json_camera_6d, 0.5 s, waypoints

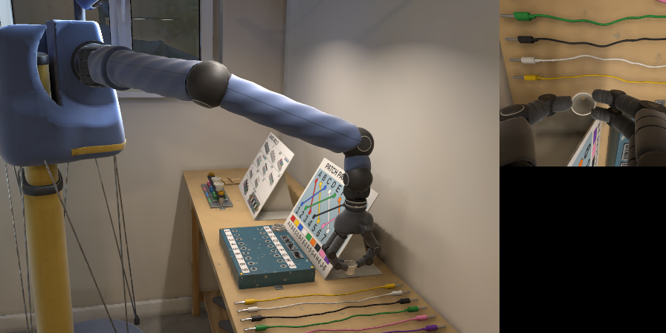R 288 286 1357, -2 96 27, -98 3 -18, 29, tips 0 -28 158, 15 23 160, -15 24 160. Base. Camera 1566, 2 -96 -27
{"arm": {"position": [0.288, 0.286, 1.357], "rotation": [0.183, 0.265, -0.947, -0.983, 0.028, -0.182], "gripper": 0.029, "thumb": [0.000, -0.028, 0.158], "index": [0.015, 0.023, 0.160], "middle": [-0.015, 0.024, 0.160]}, "base": [0.000, 0.000, 0.000]}

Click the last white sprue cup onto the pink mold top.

{"arm": {"position": [0.213, 0.221, 1.365], "rotation": [0.182, 0.270, -0.945, -0.983, 0.024, -0.183], "gripper": 0.014, "thumb": [0.000, -0.018, 0.154], "index": [0.015, 0.016, 0.156], "middle": [-0.015, 0.016, 0.156]}, "base": [0.000, 0.000, 0.001]}
